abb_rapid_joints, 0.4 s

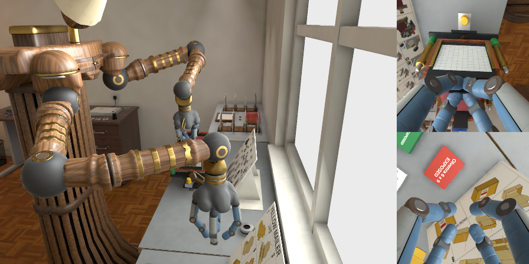R joints 69 81 -90 101 81 -92 32, 657 -461 240, 0 0 -100, 100 -1 0, 36, tips 0 -28 179, 28 0 179, 0 28 179, -28 0 179. L joints 35 105 -101 133 95 -90 142, 470 152 298, 1 32 -95, -68 -69 -24, 4, tips 0 10 179, 11 2 178, -1 -13 179, -13 -2 179. Torso joints 389. Base. Camera 724 -1199 835, -14 93 -34, 99 14 -2
T_ROB_R: MoveAbsJ [68.9,81.1,-89.5,100.6,80.9,-91.8,31.8], vmax, fine, tool0;
T_ROB_R: g_MoveTo 36.3;
T_ROB_R: Set_thumb [0.0,-27.5,179.4];
T_ROB_R: Set_index [28.0,0.4,179.0];
T_ROB_R: Set_middle [-0.1,28.3,179.3];
T_ROB_R: Set_ring [-27.9,0.1,178.8];
T_ROB_L: MoveAbsJ [35.4,105.4,-101.4,133.0,94.8,-89.6,142.0], vmax, fine, tool0;
T_ROB_L: g_MoveTo 3.6;
T_ROB_L: Set_thumb [0.0,10.0,178.7];
T_ROB_L: Set_index [10.8,1.9,178.3];
T_ROB_L: Set_middle [-1.5,-13.1,178.6];
T_ROB_L: Set_ring [-12.7,-2.3,179.1];
Set_torso [388.5];
Set_base [0.0,0.0,0.0];

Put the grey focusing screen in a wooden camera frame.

T_ROB_R: MoveAbsJ [68.9,81.1,-89.5,100.5,80.9,-91.8,31.7], vmax, fine, tool0;
T_ROB_R: Set_thumb [0.0,-27.6,179.4];
T_ROB_R: Set_index [28.6,0.4,179.0];
T_ROB_R: Set_middle [-0.1,28.2,179.3];
T_ROB_R: Set_ring [-28.0,0.2,178.8];
T_ROB_L: MoveAbsJ [34.5,105.1,-102.1,132.5,94.6,-90.1,142.7], vmax, fine, tool0;
T_ROB_L: g_MoveTo 6.9;
T_ROB_L: Set_thumb [0.0,11.2,178.8];
T_ROB_L: Set_index [13.0,1.9,178.4];
T_ROB_L: Set_middle [-2.0,-15.7,178.9];
T_ROB_L: Set_ring [-13.9,-2.5,179.1];
Set_base [0.0,0.2,0.0];
